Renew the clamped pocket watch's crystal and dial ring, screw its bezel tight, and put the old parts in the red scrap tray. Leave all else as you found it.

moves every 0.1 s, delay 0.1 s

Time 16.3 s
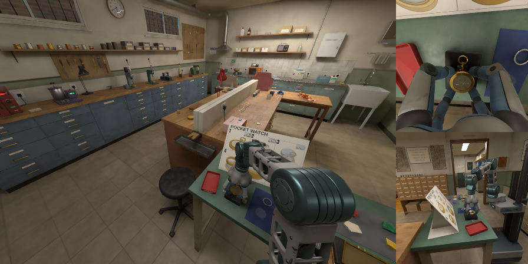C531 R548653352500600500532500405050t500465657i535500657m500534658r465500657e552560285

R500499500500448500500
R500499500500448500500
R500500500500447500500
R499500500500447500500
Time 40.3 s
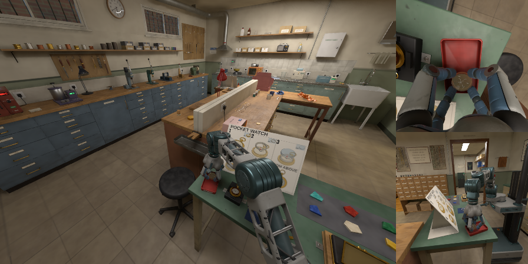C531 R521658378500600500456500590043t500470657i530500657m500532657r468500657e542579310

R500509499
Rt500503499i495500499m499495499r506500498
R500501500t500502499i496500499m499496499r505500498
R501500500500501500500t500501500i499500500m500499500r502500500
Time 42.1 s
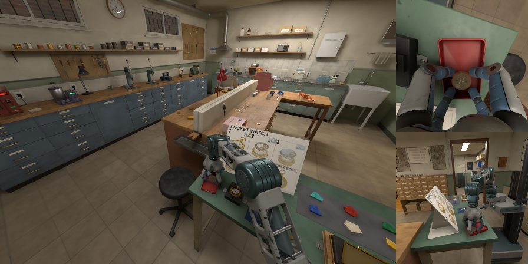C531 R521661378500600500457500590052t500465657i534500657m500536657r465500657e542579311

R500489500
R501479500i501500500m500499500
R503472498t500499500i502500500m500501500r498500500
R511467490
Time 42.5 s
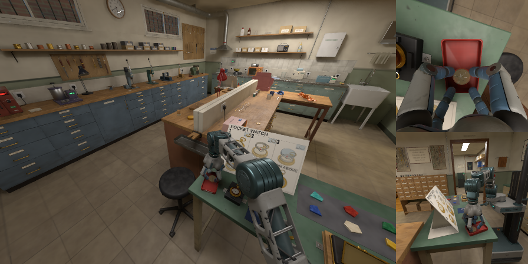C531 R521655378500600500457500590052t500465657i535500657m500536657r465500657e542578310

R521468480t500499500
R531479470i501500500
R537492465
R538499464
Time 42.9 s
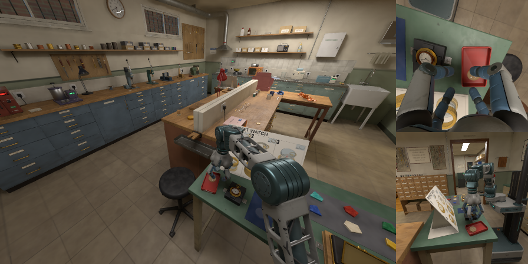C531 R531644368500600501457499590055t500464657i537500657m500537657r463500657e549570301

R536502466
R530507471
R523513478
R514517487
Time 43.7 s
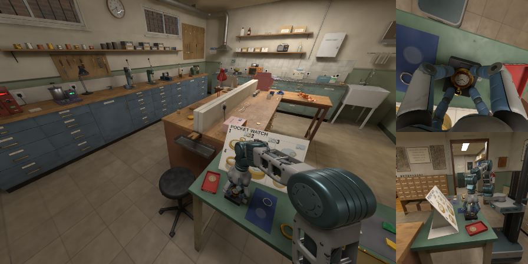C531 R549653352500600500457500590055t500463657i537500657m500537657r463500657e562562286

hold
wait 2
R500500500t500504500i496500500m500496500r504500500
hold
Rt500504500i496500500m500496500r504500500
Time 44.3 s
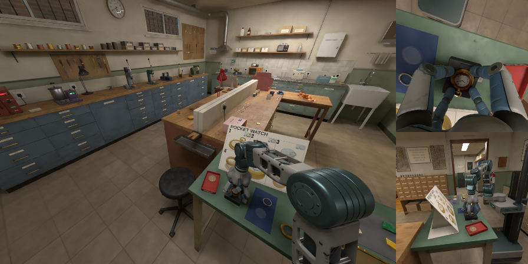C531 R548654352500600500457500590053t500464657i536500657m500536657r464500657e562562286

Rt500505500i496500500m500496500r504500500
Rt500505500i496500500m500496500r504500500
Rt500506499i496500500m500496500r504500500
Rt500507499i496500500m500501500r505500500
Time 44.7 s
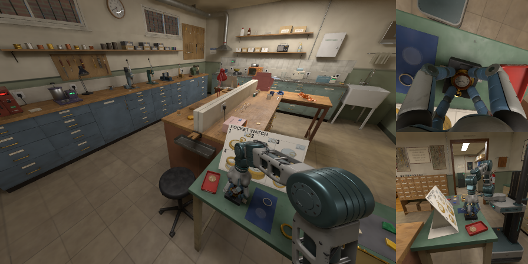C531 R548654352500600500457500590046t500467658i530500657m500531657r468500657e562562286

Rt500507499i496500500m500501500r505500500
Rt500508499i501500500r500500499
Rt500508499i501500500r500500499
Rt500509498
Rt500510498
Rt500510498
Rt500506498
Rt500508496i495500498m500494498r505500498
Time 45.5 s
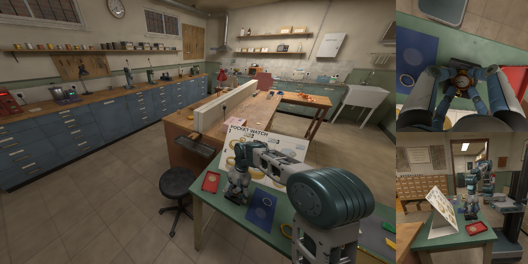C531 R548654352500600499457501590043t500470660i529500657m500532657r469500657e562562286

Rt500509496i493500498m500493498r507500498
hold
Ri496500499
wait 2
R501498503
R501495503
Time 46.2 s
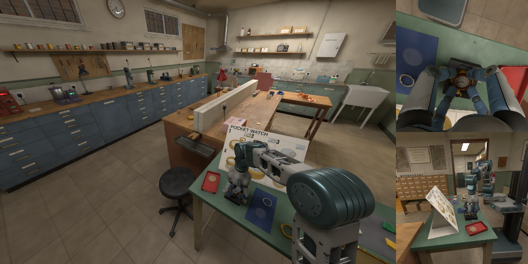C531 R548654352500600499457501590041t500470659i527500657m500530657r470500657e562562286

R501492503
R500490501t500505498r505500498
R495485501t500504499r504500499
R489481504
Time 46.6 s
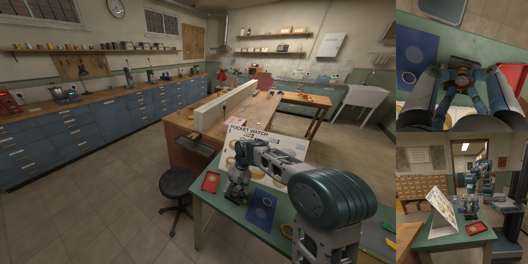C531 R548651352500600500457500590037t500474658i527500657m500530657r471500657e562562285

R478484510
R466490516
R458497519
R455500520
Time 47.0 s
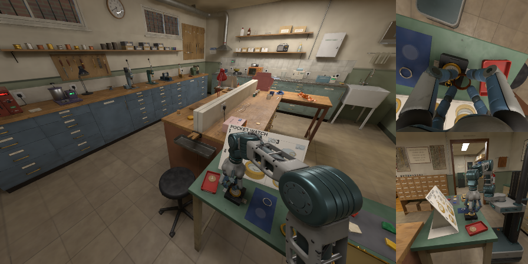C531 R539644356500600500457500590037t500474658i526500657m500530657r470500657e557563288

R458503519
R462508517t500504498i496501498m500495498r506501498
R473515512i495501498m500494498r506501498
R485519506i496501498m500495498r505501498
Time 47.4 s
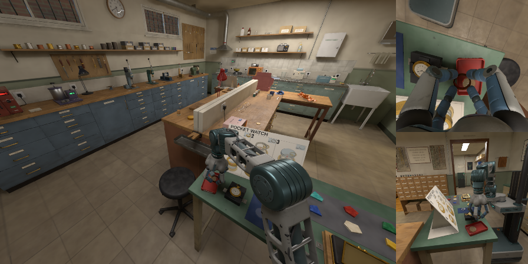C531 R521645364500600499457501590037t500474658i526500657m500530657r470500657e545568298

R494517502i496501499r506501498
R499512500i496501499m500494498r506501498
R500506500t500503499i497501499m500496498r504501498
Ri497501499r504501499
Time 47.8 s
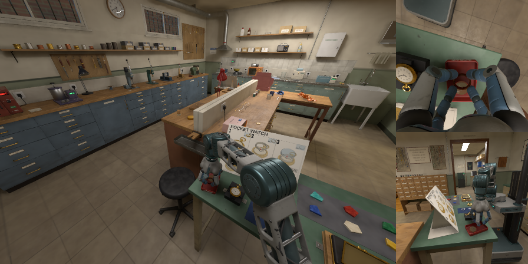C531 R517653366500600500457500590037t500474658i526500657m500530657r471500657e542570301

Ri497502499r504502499
Ri497502499m500495499r504502499
Ri497502499r505502498
Ri497502499r505502498
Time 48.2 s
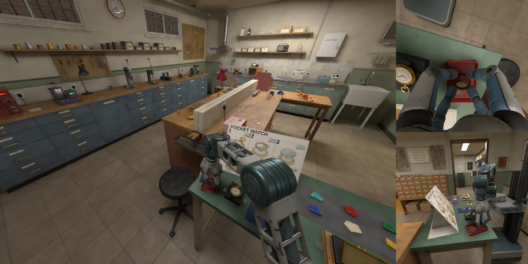C531 R517653366500600500457500590037t500474658i526500657m500530656r470500657e542571301

R501500500i497502498r505502498
Ri497502498r504502498
R501499500i497502498r504502498
Ri497502499m500495498r504502498
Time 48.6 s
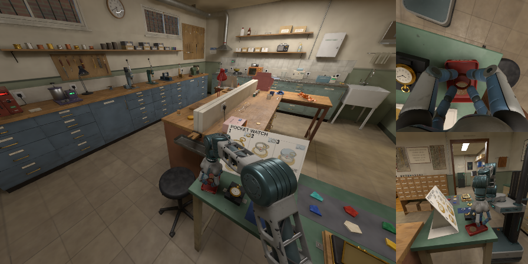C531 R517653366500600500457500590037t500474658i527500656m500530657r471500657e543570301

Ri497502500r504502499
R500500500i497502500r504502499
R500503500i498502499r504502499
R499507499t500503499i499500500m500499500
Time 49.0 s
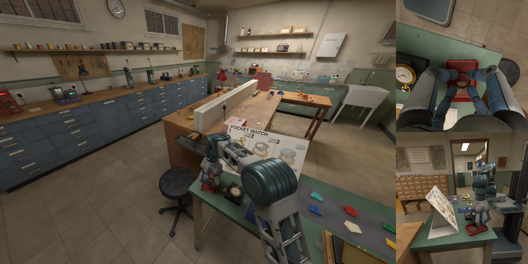C531 R517653366500600500457500590032t500476657i525500656m500527656r472500656e543570301

R499512498t500503499i499500500m500500501r502500500
R500517498t500503501i499500502m500500502r501500502
R500517500m500499502r501500502
R500512500t500503501i498500501m500498501r502500501
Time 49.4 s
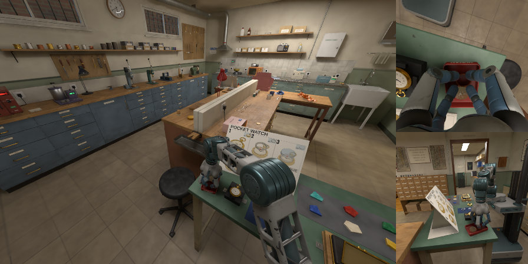C531 R517658366500600500457500590028t500479657i523500656m500526656r475500656e542571302

R500506499t500505500i496500500m500496500r504500500
R501506498t500505500i495500500m500497501r505500500
Rt500505500i495500500r505500500
Rt500505500i495500500r499500500
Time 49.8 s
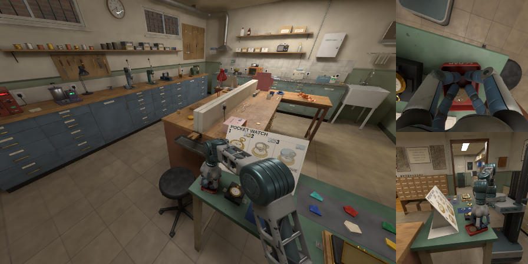C531 R516660366499600501457498590019t500484658i520500657m500522656r478500657e542572302

Rt500505500i495500500m500496501
R500500501500500500500t500506500i499500500r499500500
Rt500506500i501500500m500495500
Rt500500499m500494500
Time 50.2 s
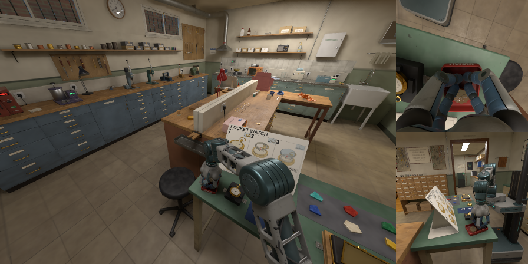C531 R517660366500600501457499590010t500490658i517500658m500519658r477500657e542572302

Rt500498500m500494500
Rm500494500
Rt500483500i506500500m500510500r499500500
Rt500469499i519500499m500523499r487500500
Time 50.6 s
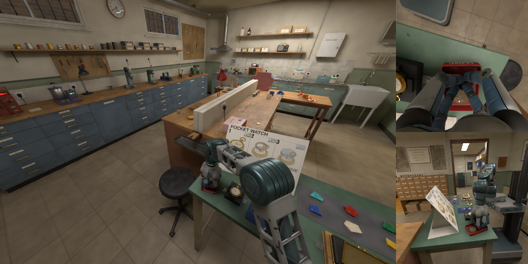C531 R517660366500600501457499590002t500491657i518500658m500512658r477500657e542572302

R500498500499500500500t500473499i518500500m500523500r486500500
R500496500t500487500
R500495500m500507500
R500494500t500501501
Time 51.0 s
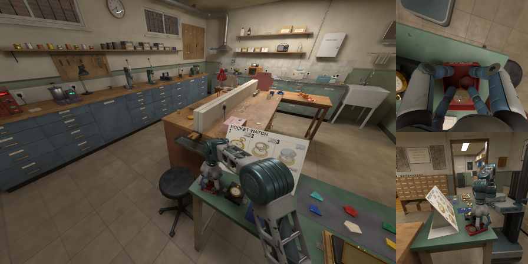C531 R517659366500600500457500590053t500462657i535500658m500534658r465500658e542572302

R500492500
R500491500
R501491499
R501491500
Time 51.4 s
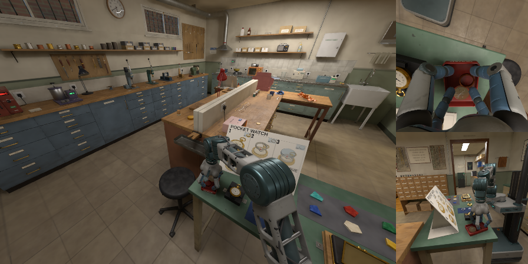C531 R517656366500600500457500590055t500463658i537500658m500537658r463500658e542571302

R500492500
R500494500
R500496500
R500498500
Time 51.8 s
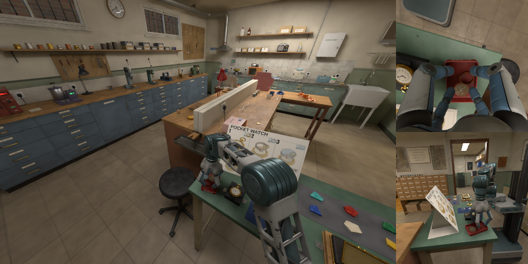C531 R517653366500600500457500590055t500463658i537500658m500537658r463500658e543570301

R500499500
hold
hold
R500495500
R501489499
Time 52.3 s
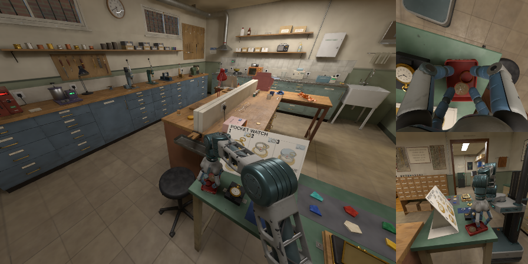C531 R517652366500600500457500590055t500463658i537500658m500537658r463500658e543570301

R507484497
R516482494
R530486490
R541492486
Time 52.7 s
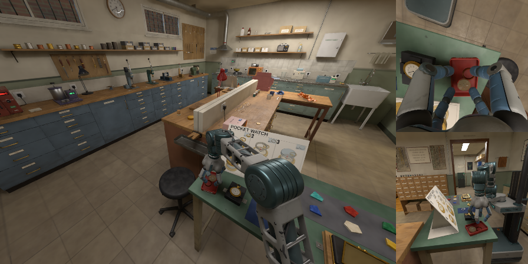C531 R520646365500600500457500590055t500463658i537500658m500537658r463500658e545568298

R548497484
R550499483
R550500483
R551500483
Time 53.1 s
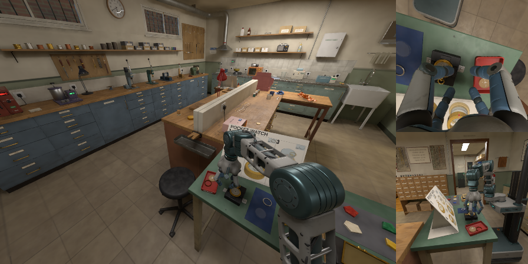C531 R539644359500600501457499590055t500463658i537500658m500537658r463500658e557563290

R551500483
R550500483
R550500483
R550500483
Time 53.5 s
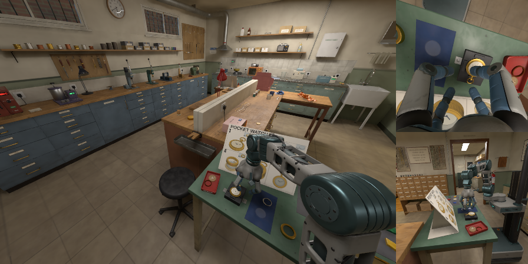C531 R562644351499600500457499590055t500463658i537500658m500537658r463500658e568560281

R548503484
R544507485
R531516490
R517522494
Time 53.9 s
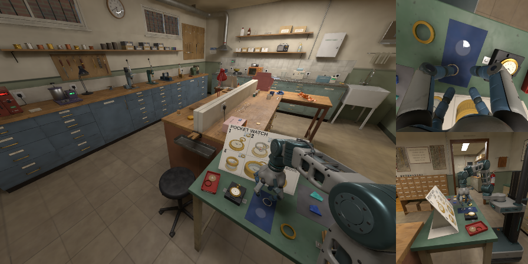C531 R582646344499600500457500590055t500463658i537500658m500537658r463500658e577559275

R506519498
R502513499
hold
R500502500
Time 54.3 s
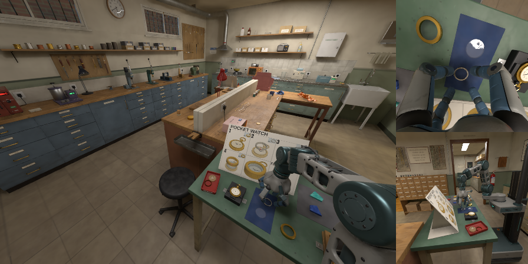C531 R587653343500600500457500590055t500463658i537500658m500537658r463500658e579560277

hold
hold
R500505500
R501510500
R501513500
